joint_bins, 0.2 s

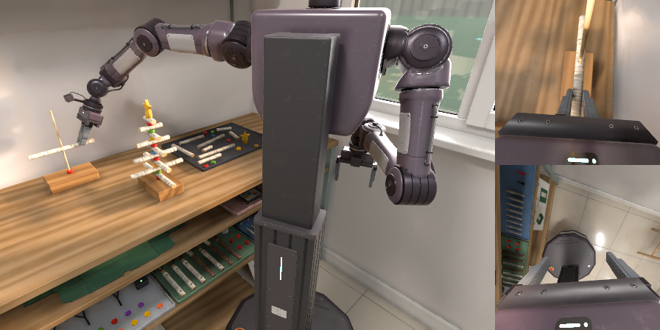R joints -21 8 -22 117 -8 -95 31, 307 -105 23, 0 0 -100, 0 -100 0, 110. L joints 31 97 -103 41 -51 28 29, -50 850 153, -46 18 -87, 37 93 0, 19. Torso joints 805. Base. Camera -751 -184 611, 80 39 -47, 43 -90 -1

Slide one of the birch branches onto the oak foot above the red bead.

128 128 128 128 128 128 128 255 116 103 101 114 164 147 165 1 128 128 128 128
